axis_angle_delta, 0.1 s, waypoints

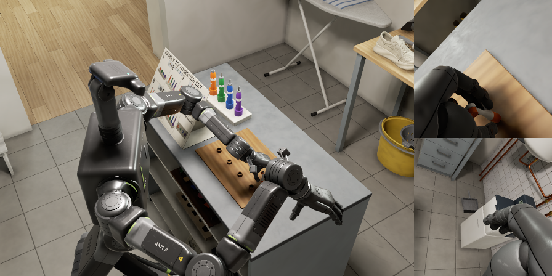R 559 -236 389, 0 0 -100, 100 0 0, 96, tips 15 -12 123, 21 106 124, 4 106 125, -13 107 122, -28 104 102. L 497 223 43, 0 0 -100, -96 -29 0, 17, tips 15 -29 125, 23 -61 126, 6 -61 126, -10 -40 66, -21 -39 60. Base. Camera 255 -985 1398, 1 73 -68, 100 -4 -3

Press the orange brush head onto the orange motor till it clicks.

right position: 0.0 0.0 0.0; rotation: 0.66 0.73 0.16 0.2
left position: 0.0 0.0 -0.1; rotation: -0.38 -0.76 -0.52 0.4; gripper: 0.5; thumb: -0.1 -0.6 0.0; index: 0.0 0.8 0.0; middle: 0.0 0.8 0.0; ring: -0.1 0.0 0.0; little: 0.0 0.0 0.0
base: 0.0 0.0 0.0
